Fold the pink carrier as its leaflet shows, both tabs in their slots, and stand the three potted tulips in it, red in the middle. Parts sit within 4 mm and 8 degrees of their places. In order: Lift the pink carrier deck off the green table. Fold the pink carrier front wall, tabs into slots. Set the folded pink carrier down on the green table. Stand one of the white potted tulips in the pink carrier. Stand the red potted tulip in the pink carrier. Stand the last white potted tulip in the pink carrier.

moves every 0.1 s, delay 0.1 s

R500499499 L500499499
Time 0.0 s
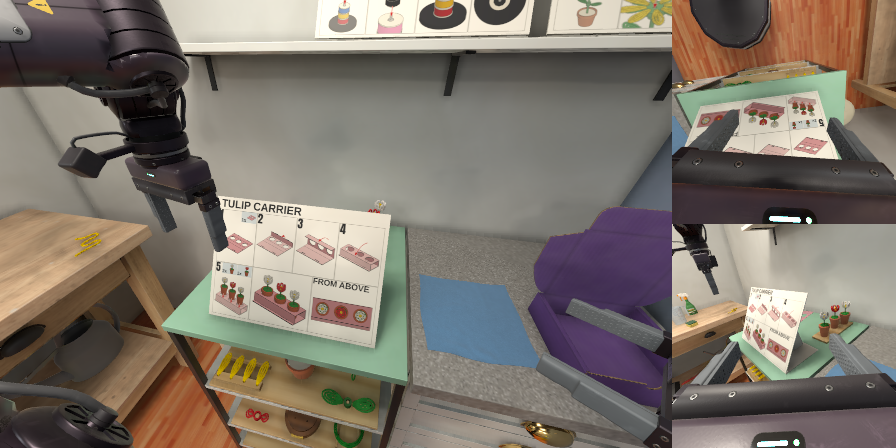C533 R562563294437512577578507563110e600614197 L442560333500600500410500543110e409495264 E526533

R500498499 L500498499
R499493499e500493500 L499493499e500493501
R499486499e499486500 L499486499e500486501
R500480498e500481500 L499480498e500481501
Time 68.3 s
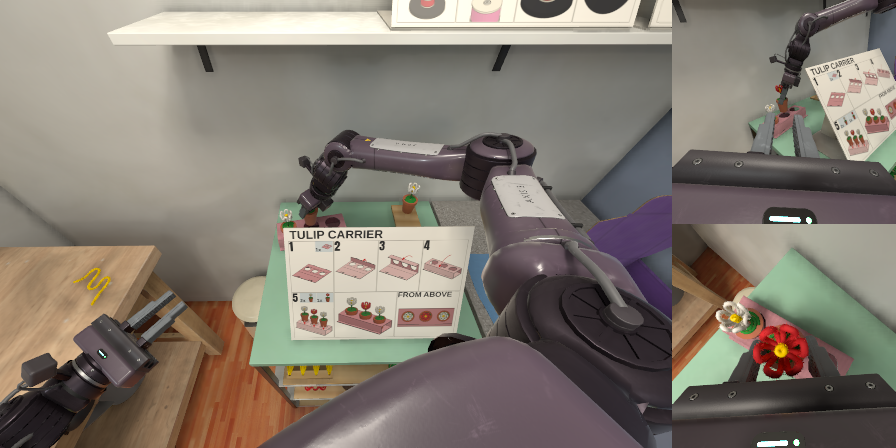C547 R478639392467589531568500573053e565559336 L427608303556501583580524445021e381567178 E468547

R501517500
R501522499
R501522499
R501520499
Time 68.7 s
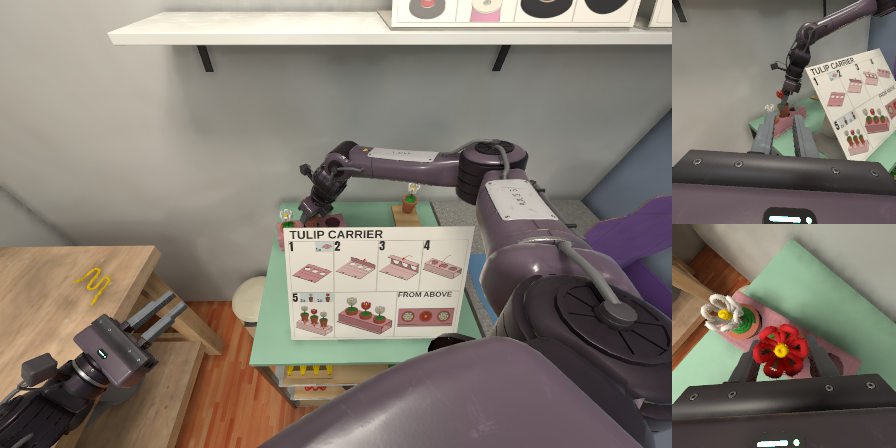C547 R478648393467589531568500573053e563563336 L427608303556501583580524445021e381567178 E468547

R501517499
R501513499
R501509499
R501504499
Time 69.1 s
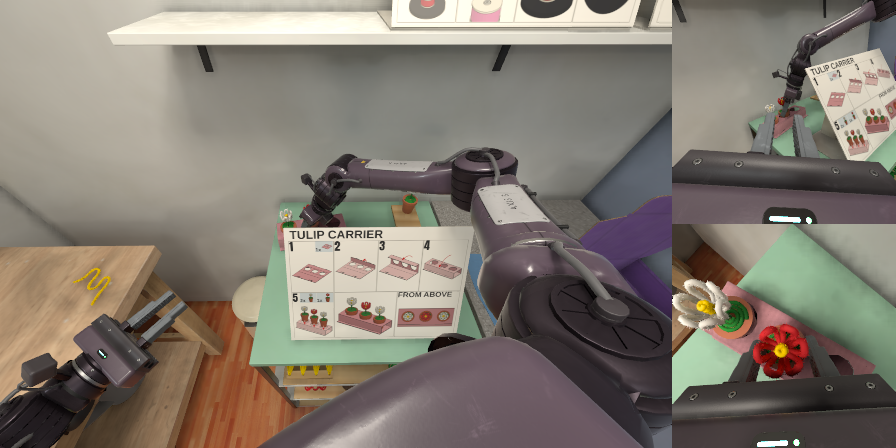C547 R478655393467589531568500573053e562566336 L427608303556501583580524445021e381567178 E468547

hold
hold
R501499499500499500510
hold
hold
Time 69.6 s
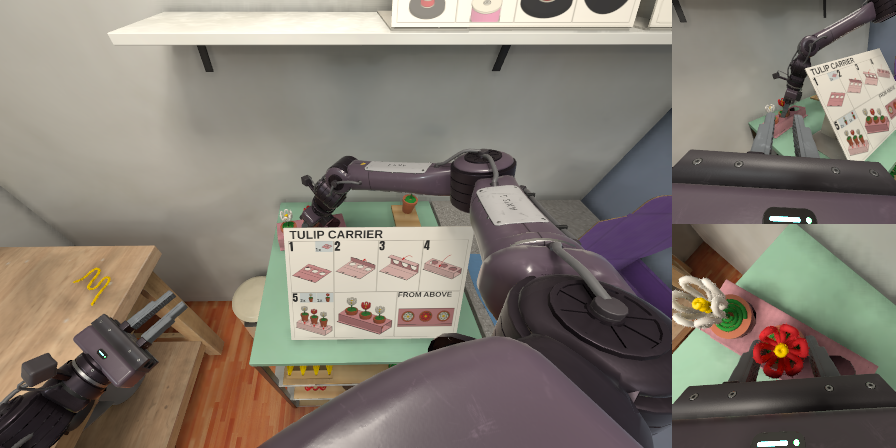C547 R478655393467589531567500574053e562566336 L427608303556501583580524445021e381567178 E468547

hold
hold
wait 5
R501492499
R502480498
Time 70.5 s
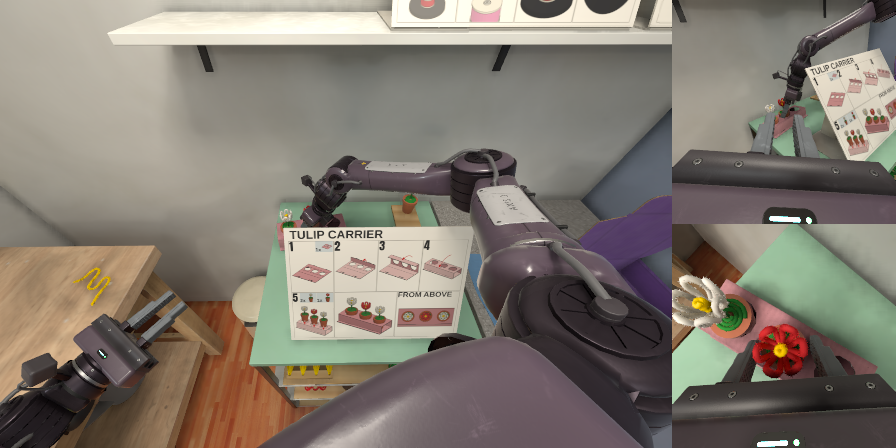C547 R478655393467589531567500574063e562565336 L427608303556501583580524445021e381567178 E468547

R502468497
R503461497
R507458498500501500500
R514460500500503500500
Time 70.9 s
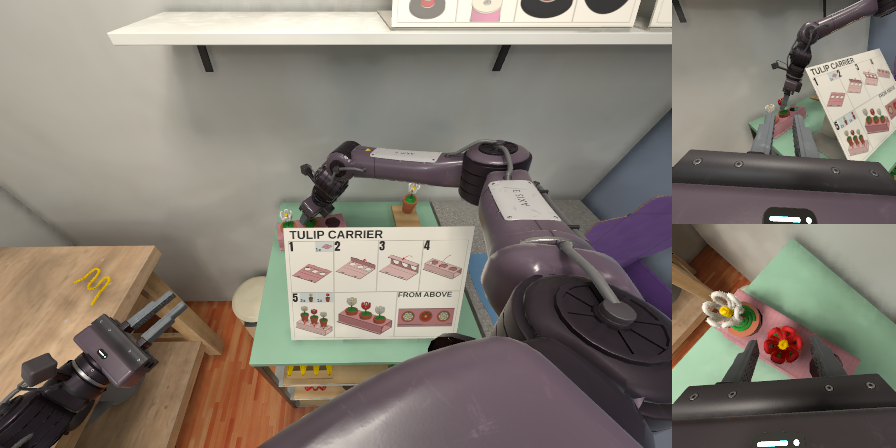C547 R479640392466589531568500574063e567559335 L427608303556501583580524445021e381567178 E468547

R525468505500505500500
R538480510500507500500
R547490513500509500500
R550496514500510500500
